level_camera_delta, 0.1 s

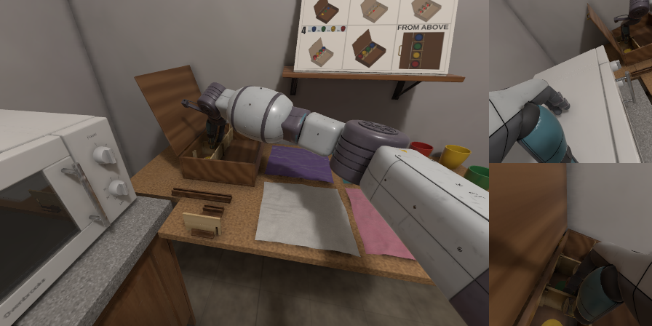R -134 365 759, -21 98 5, 24 0 97, 3, tips 21 45 153, 30 67 155, 6 69 154. L -486 114 153, 0 100 0, 20 0 -98, 119, tips 21 14 152, 30 -130 154, 6 -130 154. Base. Head -12 31. Camera 1327, 0 52 85, 100 0 0

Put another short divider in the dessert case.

R500501501500500500502t500499500i500501500m500501500 L500500500 B500500500 E500500
